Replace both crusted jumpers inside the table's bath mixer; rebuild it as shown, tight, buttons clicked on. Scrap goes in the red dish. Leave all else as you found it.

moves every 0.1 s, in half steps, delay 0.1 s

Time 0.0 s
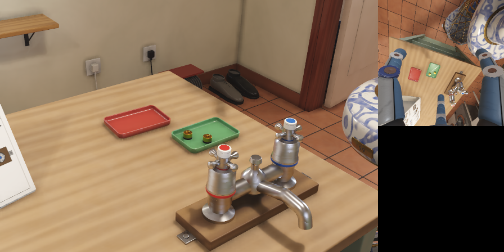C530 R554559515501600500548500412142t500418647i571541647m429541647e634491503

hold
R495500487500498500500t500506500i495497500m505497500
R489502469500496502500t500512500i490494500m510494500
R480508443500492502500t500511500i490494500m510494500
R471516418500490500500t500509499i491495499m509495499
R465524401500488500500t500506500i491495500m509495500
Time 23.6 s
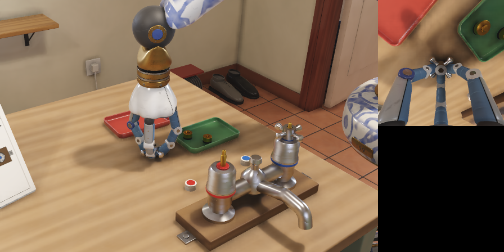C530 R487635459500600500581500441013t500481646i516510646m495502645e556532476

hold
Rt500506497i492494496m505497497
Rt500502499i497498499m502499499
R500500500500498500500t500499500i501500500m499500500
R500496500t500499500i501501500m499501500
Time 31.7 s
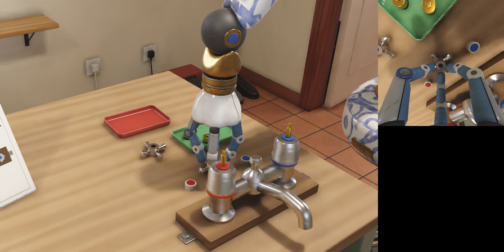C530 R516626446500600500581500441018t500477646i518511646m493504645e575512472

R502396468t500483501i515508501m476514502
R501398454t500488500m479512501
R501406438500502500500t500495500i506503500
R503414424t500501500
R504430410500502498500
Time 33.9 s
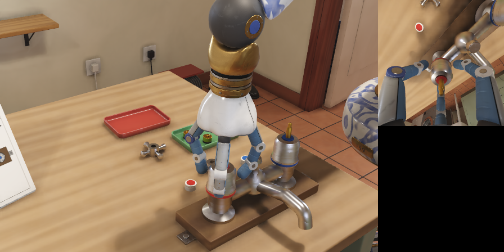C530 R517614412500600500580500439053t500466647i530517646m470517646e577518457

Rt500505500i496498500m504498500
R500500500500498500500t500505500i496498500
Rt500505500m504498500
Rt500505500i496498500m504498500
R500498500500498500500t500500499i501500500
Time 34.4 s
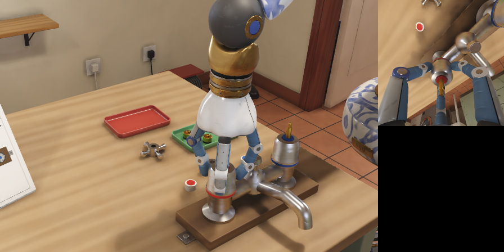C530 R517614412500600500580500441042t500473647i526515646m474515646e576518457

Rt500504498i495497498m504497498
Rt500511495i486492494m513492494
Rt500518493i478488489m520488490
Rt500518493i477487489m521488490
hold
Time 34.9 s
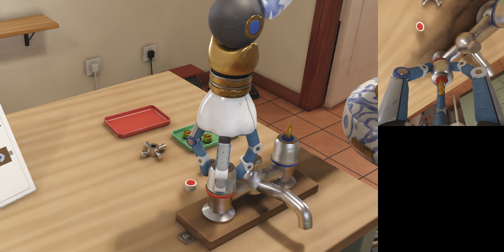C530 R517614412500600500581500441038t500475646i524514646m476513646e576518458

Rm521488490
R502498500i479488490
R502484500t500515494i480489491m519489491
R500466500i481489491m519490491
R500440500t500514494i482490492m518491492
R500420502
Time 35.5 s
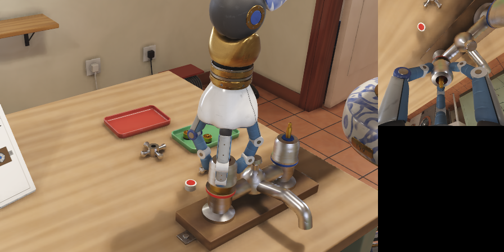C530 R517608412500600500581500441037t500475646i524514646m476513646e578516459

R497412506t500514495i483490493
R488420513t500513495m517491493
R468462533
R448508550
R439546559
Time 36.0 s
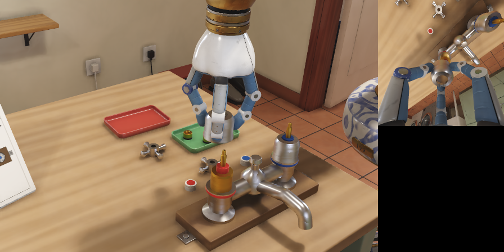C530 R511594418500600500581500441038t500475646i524514646m477514646e577514463

R439562559
R443572556
R446576554
R448582552
R452582549
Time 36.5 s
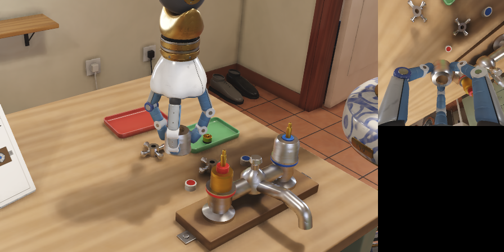C530 R497613433501600500581499441038t500475646i524514646m477514646e565524467

R457580543
R466576536500502502500
R479562522e480534498
R491546509
R498528500
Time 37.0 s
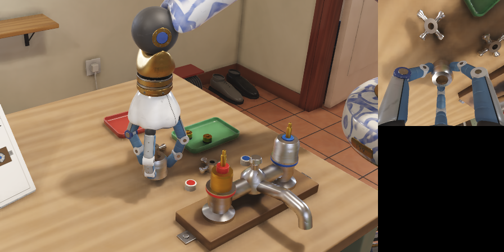C530 R489631440501600500581499441038t500475646i524514646m477514646e558534468

R500516502
hold
hold
hold
Rt500509497i486493495m512493495
R500500500500498500500t500503499i495498499m504497499
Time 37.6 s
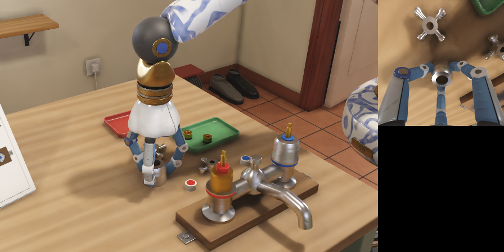C530 R489633441500600500581500441038t500475646i524514646m476514646e557535467

Rt500499500i501500500m499500500
R500496500t500499500i501500500m499501500
R500478500t500498500i502501500m499501500
R502456498t500498500i502501500m499501500
R516428498t500494500i505503500m495503500
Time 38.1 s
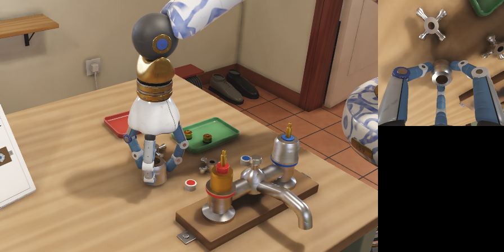C530 R489629440500600500581500441043t500472646i527515646m474515646e558533468

R534412498t500492500i506503500m494504500
R559412497500500500500i504502500m495503500
R579420493t500496500i502501500
R594430491
R600436491500502498500
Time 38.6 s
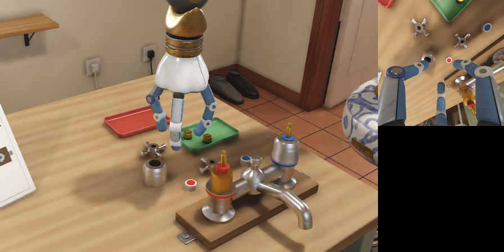C530 R505608439499600500581501441057t500463646i532518647m468519646e574513471

R604444492
R608452492
R610462490
R612474491
R608502492500502496500
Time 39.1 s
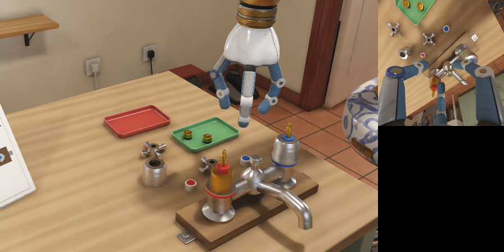C530 R533596437499600499580501440057t500463646i532518647m468519646e595499477

R595532493
R563564493
R528578497
R508570499
R504548500
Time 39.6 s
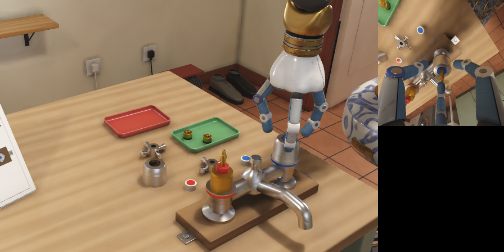C530 R547611436500600500580499440058t500463646i532518647m468519646e597498476

R502524500
R500510500
hold
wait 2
Rt500504500i496498500m504498500
hold
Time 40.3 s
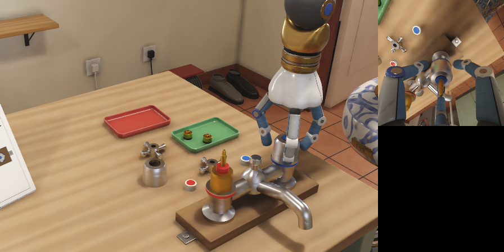C530 R547614436500600500580499440056t500464646i532518647m469518646e596499475

Rt500504500i496498500m504498500
R500500500500498500500t500504500i496498500m503497500
Rt500504500i496498500m503497500
Rt500504500i496498500m503498500
Rt500504500i496498500m504498500
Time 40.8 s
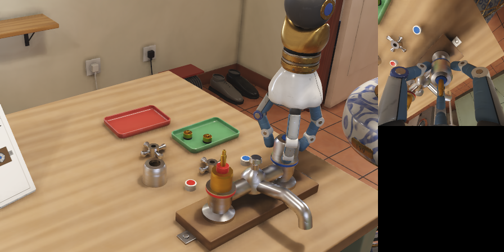C530 R547614436500600500580499441043t500471646i525514647m474515646e596499475

R500498500500498502500t500504500i496498500m504498500
Rt500502499i496498499m504498499
R500500500500498500500t500509497i487493495m512493495
Rt500516493i479488489m520488490
Rt500518492i477487487m523487488
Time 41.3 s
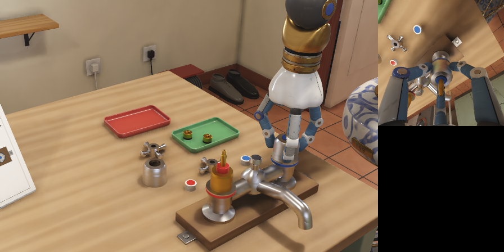C530 R547614436500600500581500442038t500473646i523513646m476513646e596499475

Rt500517493i478487488m522488489
hold
R500496500t500516494i479488490m521489490
R500482500t500515494i480489490m520490490
R500462500t500514494i481489491m519490491
R500436502t500513495i482490492m519491492
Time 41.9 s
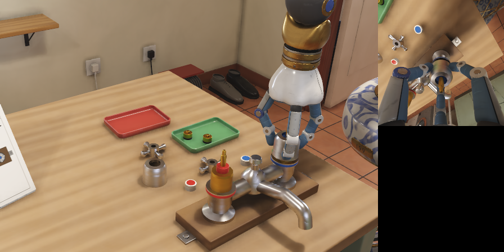C530 R547610436500600499581500442037t500474646i523513646m476513646e597498476

R500416504m518491492
R500414514i482490492
R499432530
R495478558t500512495
R495524582
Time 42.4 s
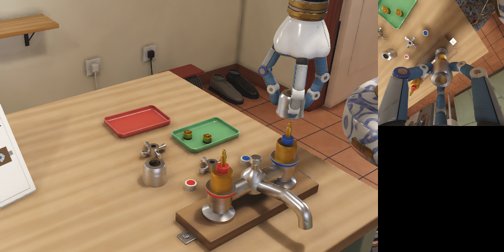C530 R546594442500600499581500442038t500474646i523513646m476513646e606494484

R496558590i483491492
R496576584502502500500
R496588572
R495596558e454514483
R497598542
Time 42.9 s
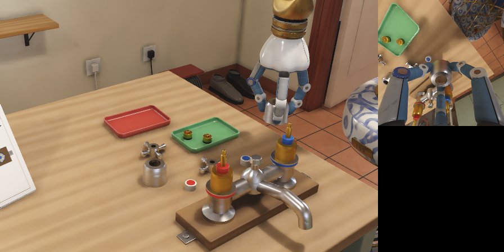C530 R545614462500600499581499441038t500474646i523513646m476513646e600495485

R499594528
R500578516m517491493
R499558506
R500532500
R500516498
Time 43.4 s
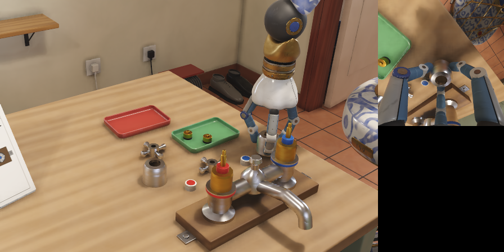C530 R545632466500600500581500441038t500474646i523513646m476513646e587501480

R500506500
R500502500
hold
hold
Rt500509497i487493495m513493495
Rt500503499i495498499m505498499
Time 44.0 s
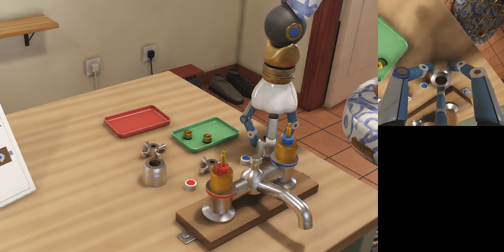C530 R545633466500600500581500441038t500473646i523513646m476513646e587502480

R500500500500498500500t500499500i501500500m499500500
R500496500t500499500i501501500m499501500
R500480500t500498500i501501500m499501500
R500460500500502500500t500501500i499500500m501500500
R498446496500510500500t500498500i502501500m498501500
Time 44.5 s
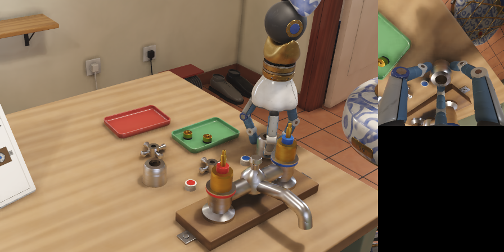C530 R545629466500600500581500441043t500471646i525515647m474515646e590500481

R497442492500524500500
R492446481500558500500t500497500i503502500
R487456474500588498500t500498500m499501500
R482462468498604498500t500498500m499501500
R482466464498610498500
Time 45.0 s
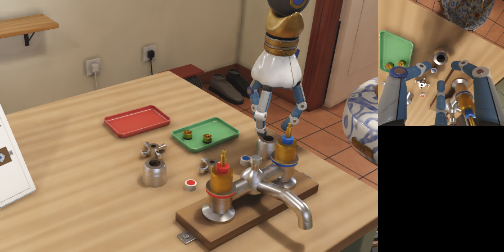C530 R542616461500600500536500407048t500468646i528516647m472516646e598497481

R482468462500612500500
R480470462500612500500
R480472462498612498500
R480472462498614498500e504508466
R478474459500614500500
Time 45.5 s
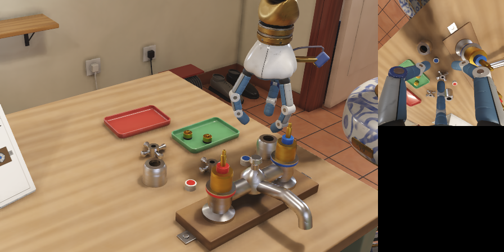C530 R537608451500600500440500420049t500467646i528516647m472516647e599498474

R479474457500612500500
R479476457498612500500
R479476457498612500500
R479478457500612500500
R477480457500612500500
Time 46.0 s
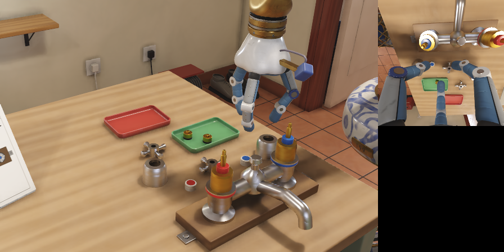C530 R532602440500600500400500509049t500467646i528516647m472516647e599501465

R477480457498612500500
R477480455498612500500e501524452
R479484455500614500500e502530448
R477486453500612500500
R477488455500612502500
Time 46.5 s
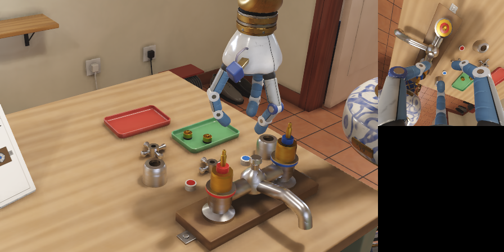C530 R526597428501600500456500590049t500467646i528516647m472516647e599508452

R477490457500612502500
R477494453498612500500
R475500453498612500500
R477508457498612500500
R480516462500608500500
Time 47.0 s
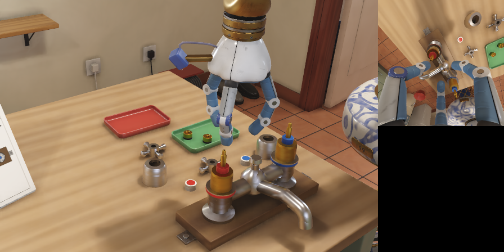C530 R520596417500600500553500585049t500467646i528516647m472516647e596519441

R487524472500590500500
R492536483500568500500e497536472
R495558493498538502500e499532476
R498576498e496528479
R500566500
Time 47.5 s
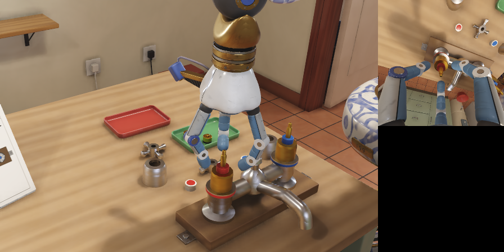C530 R517609412500600500588500548049t500467646i528516647m472516647e594529434

R502546500
R500522500
R500508502
hold
hold
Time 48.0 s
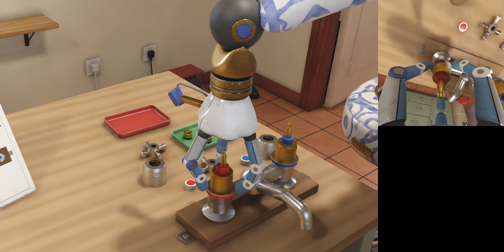C530 R517615413500600500588500548049t500467646i528516647m472516647e593530433

hold
Rt500504500i495497500m504498500
hold
R500500502500498500500t500504500m504498500
Rt500504500i495497500m504497500
R500500502500498500500t500504500i495497500m504497500
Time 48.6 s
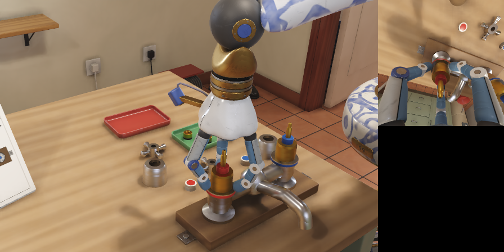C530 R517615413500600500587500549039t500472646i523513647m476514647e593530433

Rt500504500i495497500m504497500
R500500500500498500500t500504501i495497500m504498500
Rt500501501i499500500m500501500
Rt500507497i489494494m510494495
R500500500500498500500t500515493i480488488m520489489
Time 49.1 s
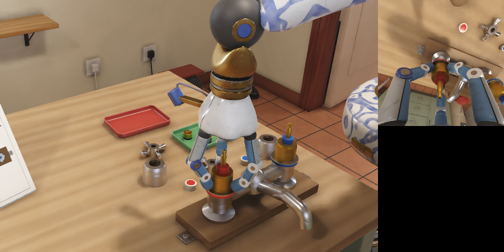C530 R517615413500600500587500550031t500476647i519512647m478512647e593530433

R500500500500490500500t500517491i476486485m524486486
R500498500500480500500i478486487m523488488
R500498500500472500500t500518491i476485485m525487486
R500498500500468500500t500519491i476483485m527488485
R500496498500462500500i478482485m529489485
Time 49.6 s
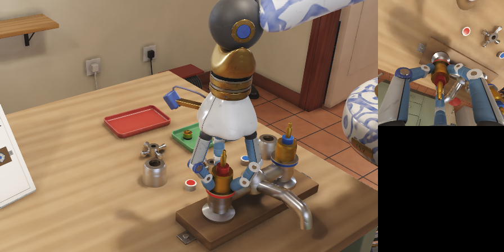C530 R517615413500600500576500565029t500477646i515513646m477508646e593529434

R500496498500454500500m530491485
R502498498500444500500i480480485m531492484
R502498498500434500500
R502496498500422500500
R502496500500414502500
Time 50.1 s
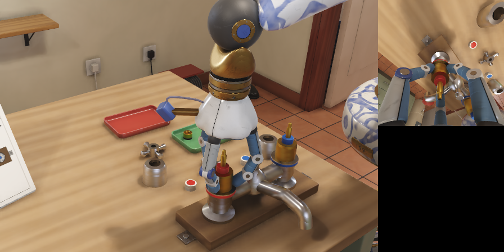C530 R517615413500600500534500594029t500477646i519510646m481512646e591527437

R500498500500402502500i475484483m525487485e492488515
R500496500500394500500
R500496500500390500500
R500498500500390500500i473486484m523486486
R500496500500388500500
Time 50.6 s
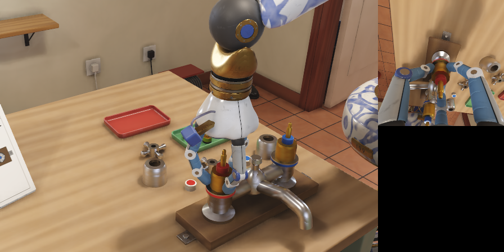C530 R517615413500600500444500583029t500477646i520509646m482512646e588523442

R500496500500388500500
R500496500500388500500
R500498500500388500500
R500496502500390500500
R500496502500388500500e490490517
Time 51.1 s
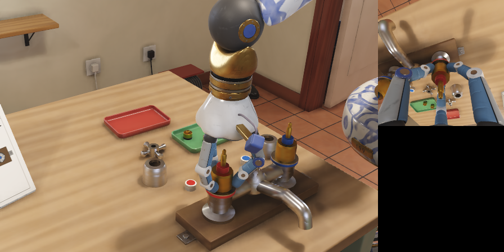C530 R517615412500600500400500496029t500477646i520510646m481512646e583521448

R500498502500390500500
R502498502500388502500t500520490i473486483m523486486
R500496502500390502500
R500496502500388500500
R500496502502390500500
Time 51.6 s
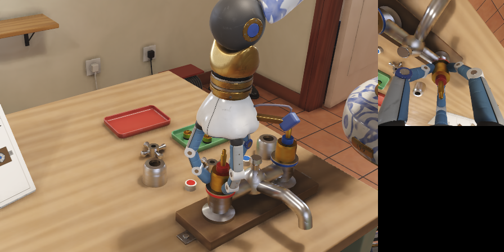C530 R517615412500600500450500413029t500477646i519510646m481512646e580519453

R500496502502390500500
R500496502500388502500
R500498502500388500500
R500496502500390500500
R498496502500388500500
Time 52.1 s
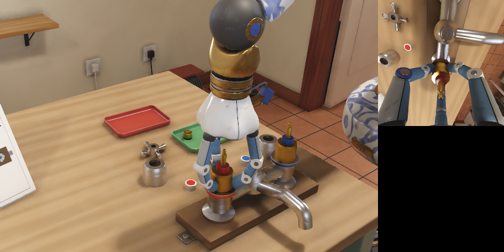C530 R518615412500600500546500411029t500477645i519511646m481512646e575518459

R498496502500388502500
R500498500500388502500
R500498500500390502500
R498496500500390502500e488504515
R498496500500390502500
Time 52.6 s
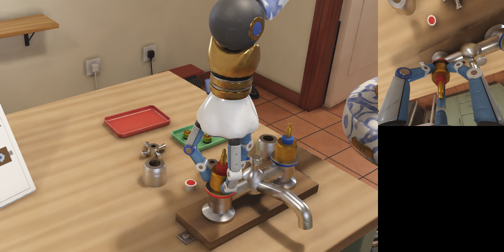C530 R518615412500600500600500492029t500478645i519511646m481512646e571519464

R500496500500390502500t500519491i473486483m524485485
R500498500500396500500
R500498500500408500500
R500498500500432500500e472514533
R500498500500452500500e458524548
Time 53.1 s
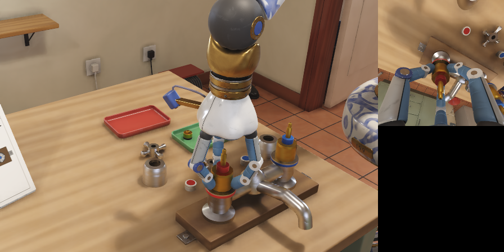C530 R517615413500600501572499570029t500477646i518511646m480511646e566521470

R500498500498474500500e465522540
hold
R500498500500498500500e493506509
hold
hold
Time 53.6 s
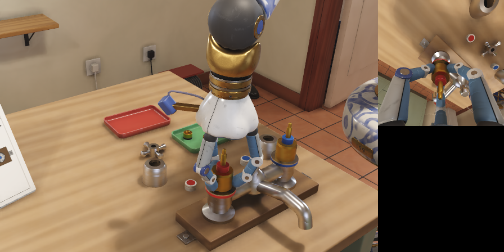C530 R517615412500600500563500578029t500477645i518511646m480511646e561525475

hold
Rt500510496i486492493m514493494
Rt500501500i499500500m501500500
R500498500500502500500t500499500i501500500m499500500
R500498500500504500500t500499500i501501500m499500500
R500498500500512500500t500498499i501501499m499500499
R502500500500526500500t500498499i502501499m498501499
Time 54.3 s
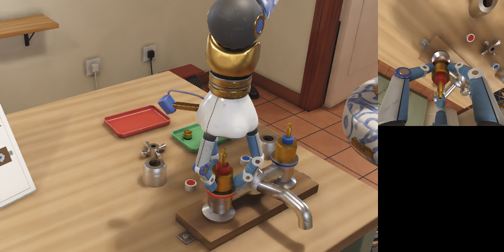C530 R517614412500600500566500575034t500475646i520513647m477512647e561525475

R502500500500552500500t500495500i506503500m496502500
R500500500500574500500t500496501m496503500
R500498500500594500500t500497501
R500500500500606500500
R500498500500612500500i501500500
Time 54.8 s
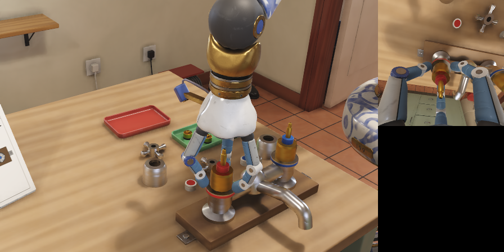C530 R517615412500600500599500515044t500470646i526516646m473515646e565522472

R500498500500614500500
R500500500500614500500
R500500500500612500500
R500500500498612498500
R500498502498614498500
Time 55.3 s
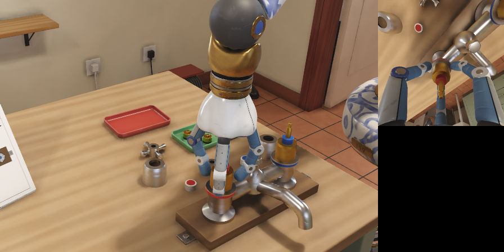C530 R517615412500600500564500423045t500470646i526515647m473516646e569520466

R500498502500614500500
R500498500500614500500
R500500498500614500500
R500500500500614498500
R500500500500614498500
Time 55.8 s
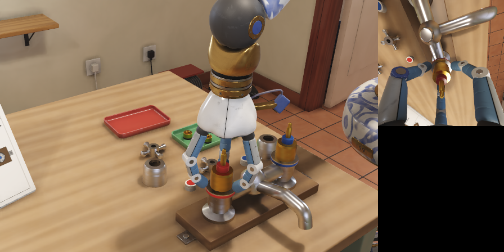C530 R517615413500600500467500406045t500470646i526515647m473516646e574518461

R500500500500612500500
R500500500500612500500
R500500500498614500500
R500500502498612500500
R500500502500612500500
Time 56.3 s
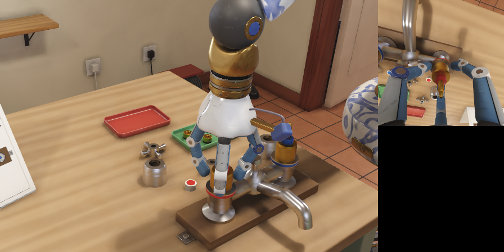C530 R517615413500600500402500479045t500470646i526515647m473516646e578518456

R500498500500614498500
R500500500500614498500
R500500500500614500500
R502500500500614500500
R502498500500612500500
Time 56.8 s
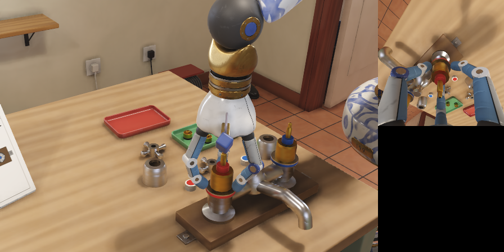C530 R517615413500600500432500573045t500470646i526515647m473516646e582520450

R500500502500614500500
R500500500500614500500
R500500500500612500500
R500498500500612500500
R500500500500612500500
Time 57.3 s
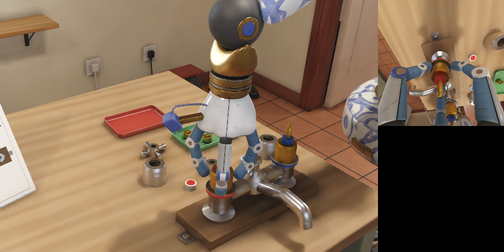C530 R517614413500600500527500596045t500470646i526515647m473516646e586522444

R500500500500606500500
R500500500500594500500
R500500500500572500500
R500500500500550500500
R500500500500526500500
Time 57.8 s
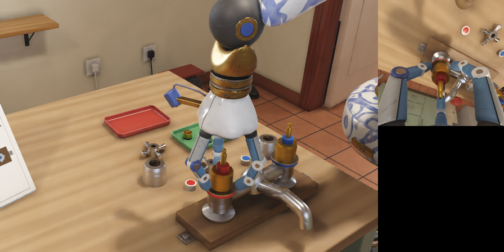C530 R517615413500600500586500552045t500470646i526515647m473516646e589524440

hold
R500500500500500500500
hold
Rt500502500i498499500m501499500
Rt500504500i496498500m503498500
Rt500504500
R500498502500498500500t500504500i496498500m503498500
Rt500504500i496497500m503498500
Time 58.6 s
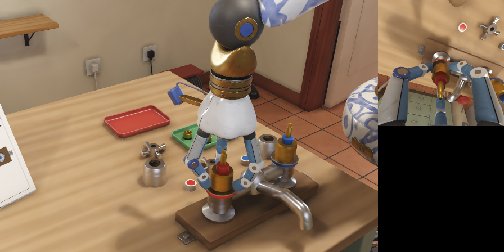C530 R517615413500600500587500549038t500474646i523514647m476514646e589524440

Rt500504500i496497500m503498500
R502500500500496500500t500499500i496497500m500501500
R502500500500484500500t500501500i499500500m501500500
R500500500500468500500t500506498i493497497m507496498
R500500500500444500500t500512496i489494494m512493495
